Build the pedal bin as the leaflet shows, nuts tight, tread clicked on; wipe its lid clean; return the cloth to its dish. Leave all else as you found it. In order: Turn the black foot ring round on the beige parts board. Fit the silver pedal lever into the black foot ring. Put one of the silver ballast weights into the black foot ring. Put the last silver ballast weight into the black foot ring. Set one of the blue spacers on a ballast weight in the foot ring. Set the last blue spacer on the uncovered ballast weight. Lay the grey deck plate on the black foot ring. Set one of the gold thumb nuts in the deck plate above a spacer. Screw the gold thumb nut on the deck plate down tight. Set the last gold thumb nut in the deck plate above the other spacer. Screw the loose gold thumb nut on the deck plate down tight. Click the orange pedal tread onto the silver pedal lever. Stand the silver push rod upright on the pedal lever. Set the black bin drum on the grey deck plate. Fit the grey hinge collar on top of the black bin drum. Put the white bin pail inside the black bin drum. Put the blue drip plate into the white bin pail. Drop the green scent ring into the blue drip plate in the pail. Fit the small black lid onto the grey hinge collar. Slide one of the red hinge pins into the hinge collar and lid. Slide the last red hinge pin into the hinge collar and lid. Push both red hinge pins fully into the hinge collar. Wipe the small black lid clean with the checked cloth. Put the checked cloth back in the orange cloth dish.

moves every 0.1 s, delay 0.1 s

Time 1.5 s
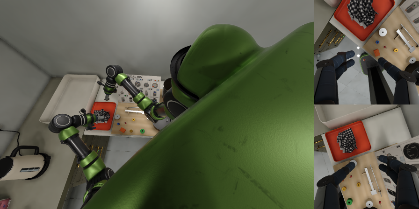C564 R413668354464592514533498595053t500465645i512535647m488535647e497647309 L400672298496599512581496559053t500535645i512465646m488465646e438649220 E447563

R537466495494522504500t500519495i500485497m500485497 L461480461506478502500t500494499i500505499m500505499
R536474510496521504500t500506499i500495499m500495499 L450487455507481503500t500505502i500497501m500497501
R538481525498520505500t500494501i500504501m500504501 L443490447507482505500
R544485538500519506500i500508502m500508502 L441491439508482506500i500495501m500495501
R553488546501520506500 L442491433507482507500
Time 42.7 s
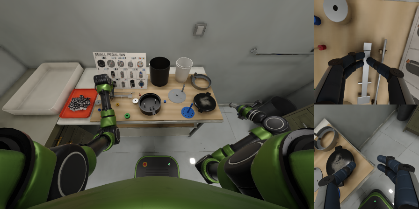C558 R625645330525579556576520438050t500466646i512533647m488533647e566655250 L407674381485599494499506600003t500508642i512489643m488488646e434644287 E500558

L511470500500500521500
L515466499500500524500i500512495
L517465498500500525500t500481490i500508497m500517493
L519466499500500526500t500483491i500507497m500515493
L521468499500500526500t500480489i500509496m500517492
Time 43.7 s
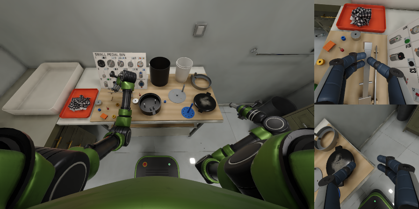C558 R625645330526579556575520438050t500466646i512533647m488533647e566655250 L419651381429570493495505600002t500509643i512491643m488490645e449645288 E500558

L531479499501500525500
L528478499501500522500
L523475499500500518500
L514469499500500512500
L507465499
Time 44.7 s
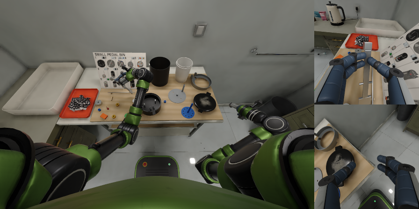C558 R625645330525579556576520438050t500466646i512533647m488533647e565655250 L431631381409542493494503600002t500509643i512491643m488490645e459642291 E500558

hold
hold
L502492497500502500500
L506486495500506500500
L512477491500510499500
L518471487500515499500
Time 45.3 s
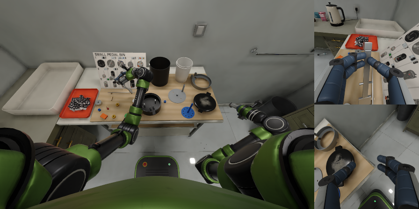C558 R625645330525579556576520438050t500466646i512533647m488533647e565655250 L431629381409541495496503600002t500509643i512491643m488490645e460642290 E500558

L527467481500520499500
L537466475500524500500
L550473467500528500500
L560481461500531500500
L568489457500533500500
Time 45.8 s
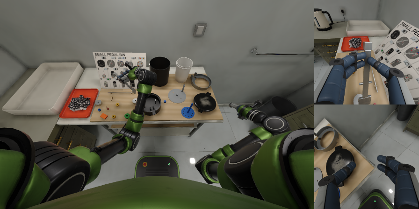C558 R625645330525579556575520438050t500466646i512533647m488533647e565655250 L443618374411542519523503597002t500509643i512491643m488490645e462646282 E500558

L573494454501533500500
L572497455501532500500
L569500457500531499500
L560505462500529499500
L552512467500527500500
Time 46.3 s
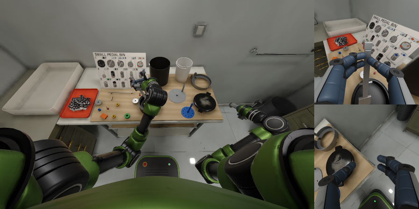C558 R625645330525579556575520438050t500466646i512533647m488533647e565655250 L471615359428542556562502578002t500509643i512491643m488490645e462652265 E500558

L542525472500525500500
L533536477500523500500
L524541483499520499500
L516541487499516499500
L510535492
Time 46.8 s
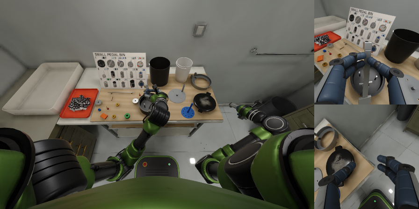C558 R625645330525579556576520438050t500466646i512533647m488533647e565655250 L489625349451541576585503553002t500509643i512491643m488490645e452655251 E500558

L504528495500506500500
L502517498
hold
L499503499
hold
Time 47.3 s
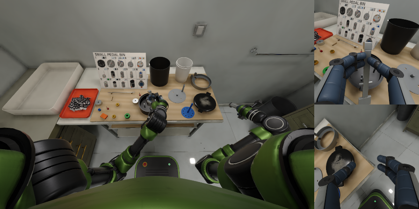C558 R625645330525579556576520438050t500466646i512533647m488533647e565655250 L492635347458542581589503545002t500509643i512491643m488490645e445656244 E500558

hold
hold
L498505500499500500500
L497511501498500500500
L495521503496500500500
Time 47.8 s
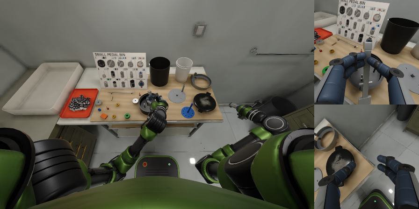C558 R625645330525579556576520438050t500466646i512533647m488533647e565655250 L491636348458542580589503545002t500509643i512491643m488490645e445656244 E500558

L494526505493500500500
L492526511489501498500
L490523517485501495500
L489520521481500493500
L489519523480500491500
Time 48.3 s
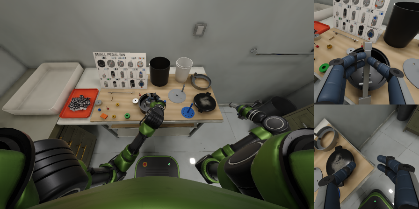C558 R625645330525579556576520438050t500466646i512533647m488533647e565655250 L489646352460553575590506544002t500509643i512491643m488490645e445656244 E500558

L489519522479500491500
L489519521479500491500
L491517518482500492500
L492513514485500493500
L495508508
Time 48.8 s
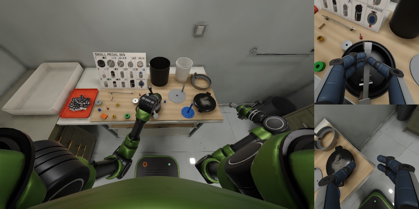C558 R625645330525579556576520438050t500466646i512533647m488533647e565655250 L485654360467575557590508542002t500509643i512491643m488490645e451655254 E500558

hold
L498501501
hold
hold
hold
L498500499502503496500
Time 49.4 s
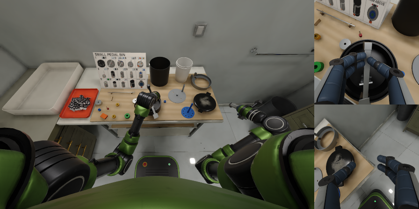C558 R625645330525579556575520438050t500466646i512533647m488533647e565655250 L484656361469579552591508542002t500509643i512491643m488490645e452654258 E500558

L497501500503506492500
L496501500505509489500
L495501500505509489500
L497500500504506491500
hold
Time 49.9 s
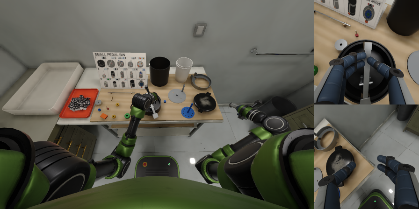C558 R625645330525579556576520438050t500466646i512533647m488533647e565655250 L484657362481579557594498535002t500509643i512491643m488490645e449655254 E500558

hold
hold
hold
hold
L498503501497501498500
L497507504493502496500
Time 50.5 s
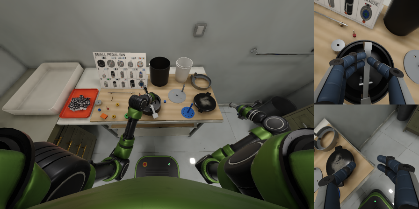C558 R625645330525579556576520438050t500466646i512533647m488533647e565655250 L484657362486579560594493532002t500509643i512491643m488490645e448655252 E500558

L496511506490502495500
L496513506489501495500
L497514505488500495500
L497515504488500495500
L497515504488500494500
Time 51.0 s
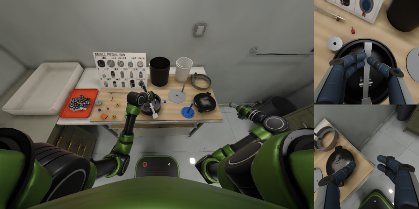C558 R625645330525579556576520438050t500466646i512533647m488533647e565655250 L483661364491586550594491532002t500509643i512491643m488490645e449655257 E500558

L497516504488500494500
L497515504486500492500
L496515504485500490500
L496514504485501488500
L496512503486501487500
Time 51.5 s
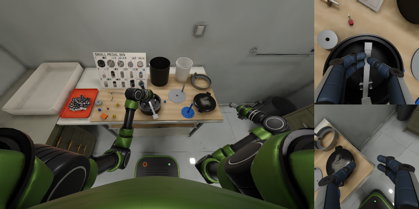C558 R625645330525579556576520438050t500466646i512533647m488533647e565655250 L482668366500594534594488533002t500509643i512491643m488490645e449653264 E500558

L496508502
L498504500494500494500
hold
L499500499499500499500
L499499499
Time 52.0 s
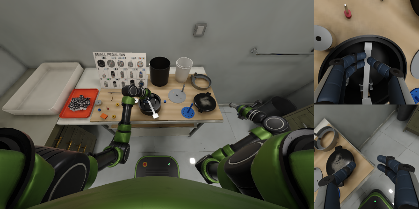C558 R625645330525579556576520438050t500466646i512533647m488533647e566655250 L482671366511597522592482535002t500509643i512491643m488490645e448652268 E500558

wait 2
Lt500479488i500510495m500518491
Lt500491495i500502499m500507496
Lt500506501i500493503m500495500
Lt500512503i500489504m500490502
Lt500514503i500488504m500490501
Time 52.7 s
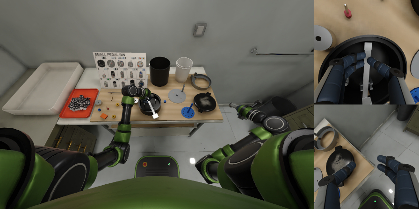C558 R625645330525579556576520438050t500466646i512533647m488533647e566655250 L482671366511597522592482535006t500511643i512488644m488488645e448652268 E500558

Lt500509502i500493502m500493501
Lt500503500i500498500
hold
Lt500499500
Lm500501500
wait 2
L500495499
L500489499
L500480500
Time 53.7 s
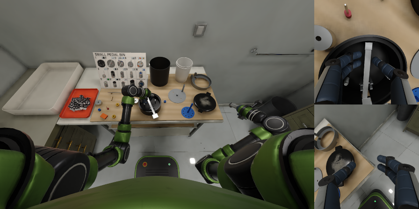C558 R625645330525579556576520438050t500466646i512533647m488533647e565655250 L482671366511597521592482535024t500521645i512480646m488480646e448652269 E500558

L499474499
L499470499
L499469499
L499473499
L499479499
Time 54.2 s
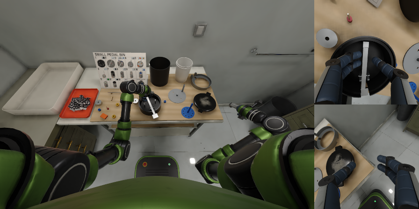C558 R625645330525579556576520438050t500466646i512533647m488533647e565655250 L482662366511597522592482535024t500521645i512480646m488480646e449651272 E500558

L499487499
hold
hold
hold
hold
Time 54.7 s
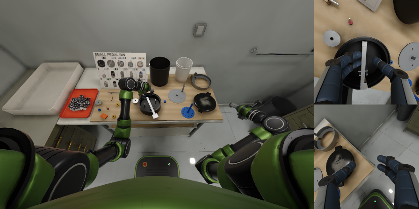C558 R625645330525579556576520438050t500466646i512533647m488533647e565655250 L482657366511597522592482535024t500521645i512480646m488480646e449650275 E500558

L500499499
R499497499 L500497499
R499492499e501493500 L500492499e500493501
R499486499e500487500 L499486499e500487500
R500479499e500479500 L499480499e500479500
R499474499e500475500 L499474499e500475500
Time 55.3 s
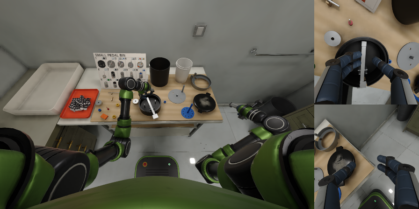C558 R625644330525579556576520438050t500466646i512533647m488533647e566656250 L482656366511597522592482535024t500521645i512480646m488480646e449651275 E500558

R499468499e502472502 L499469499e500472502
R499464499e504471503 L499465499e501470504
R499466499e503471502 L499466499e501470503
R500468499e502471501 L499468499e500471502
R500470499e501471500 L499470499e500471501
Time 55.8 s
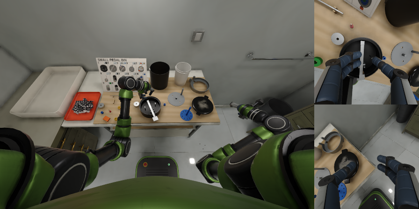C558 R625643330525579556576520438050t500466646i512533647m488533647e566656251 L482655366511597522592482535024t500521645i512480646m488480646e449651276 E500558

R500470499e501471500 L499470499e500471500
R499471499e500471500 L500472499e500471500
R499470499e500471500 L500471499e500471500
R499471499e499471500 L500472498e500471500
R499470499e500471500 L499471498e500471500
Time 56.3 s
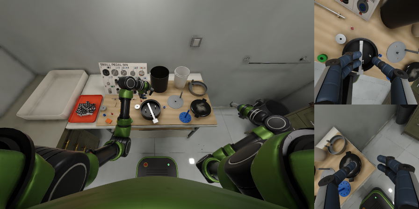C558 R625643330525579556576520438050t500466646i512533647m488533647e567656251 L482655366511597522592482535024t500521645i512480646m488480646e449651276 E500558

R499471499e499471500 L499471499e500471500
R499470499e500471500 L499471499e500471500
R499470499e500471500 L499470499e500471501
R499470499e501471500 L499470499e500471501
R499470498e501471500 L499470499e500471501
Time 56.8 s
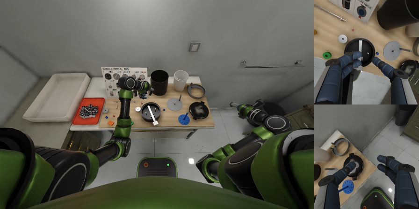C558 R625643330525579556575520438050t500466646i512533647m488533647e567656251 L482655366511597522592482535024t500521645i512480646m488480646e449651276 E500558

R499470498e500471500 L499470499e500471501
R499471498e500471500 L499472499e500471500
R499472499e500471500 L499472499e500471500
R499471499e500471500 L499471499e500471500
R499470499e500471500 L499470499e500471500
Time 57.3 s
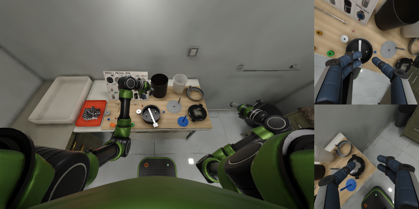C558 R625643330525579556576520438050t500466646i512533647m488533647e566656251 L482655366511597522592482535024t500521645i512480646m488480646e449651276 E500558

R499470499e500471500 L499471499e500471500
R499473499e499471499 L499473498e500471499
R499478499e497473498 L499478498e500473497
R499484499e497480498 L499484498e500480498
hold
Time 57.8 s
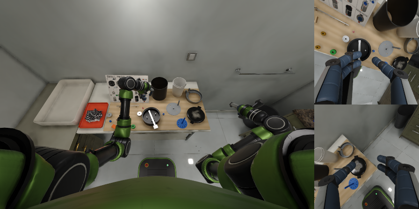C558 R625644330525579556575520438050t500466646i512533647m488533647e566656250 L482656366511597522592482535024t500521645i512480646m488480646e449651275 E500558

hold
hold
hold
L498504499500498501500t500505500i500495500m500495500
L495511499500496501500t500513500i500487500m500487500
L492522498500493502500t500519500i500481500m500481500
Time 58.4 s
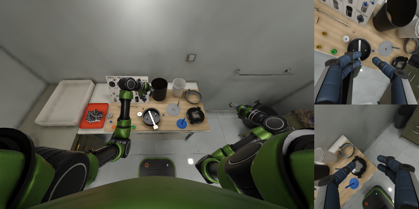C558 R625644330525579556576520438050t500466646i512533647m488533647e565655250 L482657366511597521592482535028t500523645i512478646m488478646e449650274 E500558

L489532498500491503500t500515500i500485500
L485544497500488504500
L482554497499485506500
L478564496499482507500
L476572496499479507500
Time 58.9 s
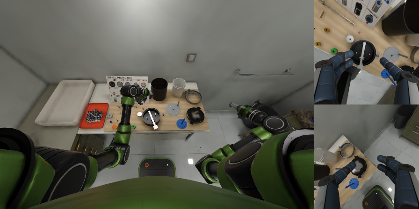C558 R625644330525579556576520438050t500466646i512533647m488533647e566655250 L477672366503598521586487549061t500540645i512462646m488461646e448653267 E500558

L474576496500478508500
L474577496500478508500
L475573496500479507500
L477567497500481507500
L481557497500484506500
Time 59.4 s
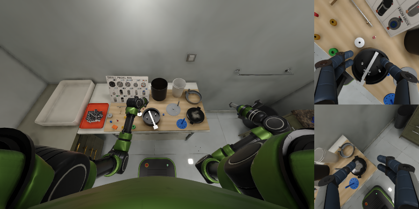C558 R625644330525579556576520438050t500466646i512533647m488533647e566655250 L467702365487597518569496572062t500540645i512462646m488461646e447655258 E500558

L484547498500486505500
L488535498500490503500
L492525498500493502500
L495514498
L497506499500498501500
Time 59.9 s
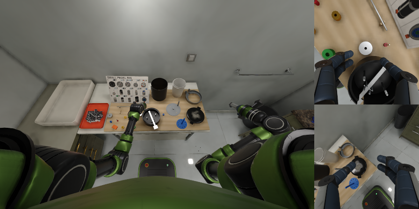C558 R625644330525579556576520438050t500466646i512533647m488533647e566655250 L461718365479597515557500582062t500540645i512461646m488461646e447655257 E500558

hold
L499500499
hold
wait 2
L497504501
L493510504
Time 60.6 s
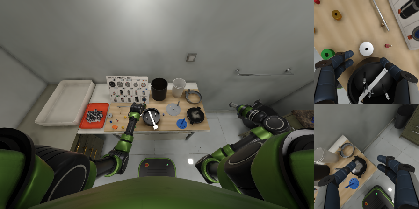C558 R625644330525579556576520438050t500466646i512533647m488533647e566655250 L461719364478597515556500583062t500540645i512461646m488461646e447655257 E500558

L489519506
L487525507500499500500
L489529506
L492529504
L496525502
